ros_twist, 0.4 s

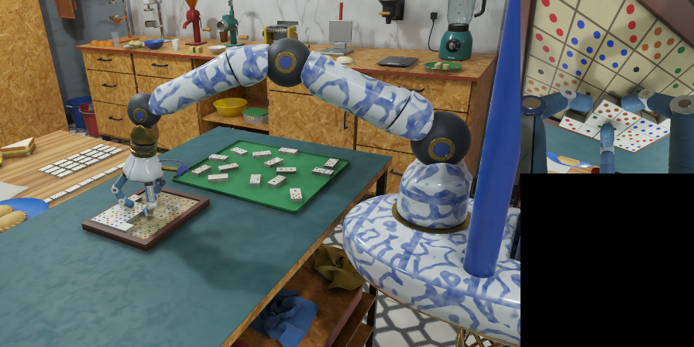R 670 255 23, 18 6 -98, -7 100 5, 38, tips 0 -27 132, 23 13 132, -24 14 133. Base. Camera -110 892 546, 51 -75 -42, -84 -54 -5

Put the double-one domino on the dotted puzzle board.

twist: {linear: {x: -0.005, y: -0.006, z: 0.039}, angular: {x: 0.00, y: 0.00, z: -0.02}}
gripper: {position: 0.038}
thumb: {thumb_x: 0.000, thumb_y: 0.000, thumb_z: 0.000}
index: {index_x: 0.000, index_y: 0.000, index_z: 0.000}
middle: {middle_x: 0.000, middle_y: 0.000, middle_z: 0.000}
cmd_vel: {linear: {x: 0.000, y: 0.000}, angular: {z: 0.000}}
